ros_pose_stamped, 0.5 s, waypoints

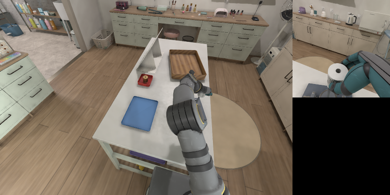R 641 1 993, 56 -4 -83, -6 -100 1, 36, tips 14 16 104, 18 65 105, 4 65 104. Base. Head 16 48. Camera 16 181 1555, 64 18 -74, 27 -96 0
pose: {position: {x: 0.6406, y: 0.0014, z: 0.9930}, orientation: {x: 0.956, y: -0.027, z: 0.293, w: 0.013}}
gripper: {position: 0.0362}
thumb: {thumb_x: 0.0138, thumb_y: 0.0158, thumb_z: 0.1043}
index: {index_x: 0.0182, index_y: 0.0648, index_z: 0.1052}
middle: {middle_x: 0.0037, middle_y: 0.0645, middle_z: 0.1045}
base: {forward: 0.0000, left: 0.0000, turn_left: 0.000}
head: {pan: 0.278, tilt: 0.837}

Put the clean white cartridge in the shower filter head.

pose: {position: {x: 0.6549, y: 0.0026, z: 0.9811}, orientation: {x: 0.956, y: -0.026, z: 0.293, w: 0.013}}
gripper: {position: 0.0213}
thumb: {thumb_x: 0.0157, thumb_y: 0.0359, thumb_z: 0.0992}
index: {index_x: 0.0169, index_y: 0.0502, index_z: 0.1024}
middle: {middle_x: 0.0033, middle_y: 0.0587, middle_z: 0.1038}
base: {forward: 0.0002, left: 0.0000, turn_left: 0.000}
